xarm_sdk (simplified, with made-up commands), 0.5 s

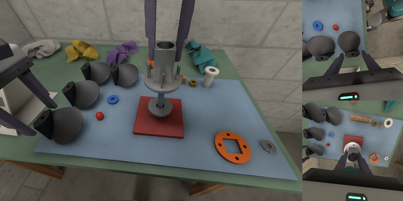R 385 -27 236, 0 0 -100, -10 -100 0, 40. L 333 292 85, 0 0 -100, -100 10 0, 74. Base. Head 0 48. Camera 149 0 355, 67 0 -74, 0 -100 0
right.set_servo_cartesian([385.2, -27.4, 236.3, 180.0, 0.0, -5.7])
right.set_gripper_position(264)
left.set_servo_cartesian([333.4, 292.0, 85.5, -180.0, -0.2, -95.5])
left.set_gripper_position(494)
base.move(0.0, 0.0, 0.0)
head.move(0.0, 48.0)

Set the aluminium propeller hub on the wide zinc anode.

right.set_servo_cartesian([384.4, -27.7, 188.0, 180.0, 0.0, -5.7])
right.set_gripper_position(4)
left.set_servo_cartesian([333.2, 292.0, 85.7, -180.0, -0.2, -95.5])
base.move(-0.1, 0.0, 0.0)
head.move(-0.1, 47.9)
